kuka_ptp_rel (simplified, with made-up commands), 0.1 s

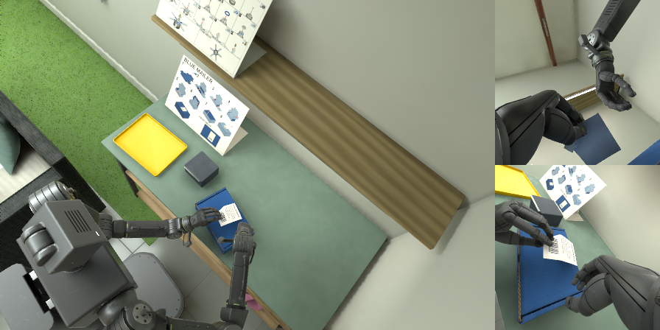R joints 41 44 -54 100 53 -63 13, 518 -159 156, -13 -2 -99, 83 55 -12, 20, tips 13 23 104, 18 56 105, 3 55 105, -10 56 102, -23 57 92. L joints 3 -2 -32 68 9 47 -10, 504 -53 152, 90 -41 -17, -15 7 -99, 0, tips 13 -33 104, 18 -41 105, 4 -42 105, -10 -37 101, -23 -40 92. Torso joints 852. Base. Camera 213 -323 1505, 36 25 -90, 76 -64 12

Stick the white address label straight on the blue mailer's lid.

R: GRIP(19.9)
L: PTP_REL {A1 0.31, A2 0.08, A3 -0.22, A4 -0.36, A5 0.38, A6 0.16, A7 -0.12}
L: GRIP(0.1)
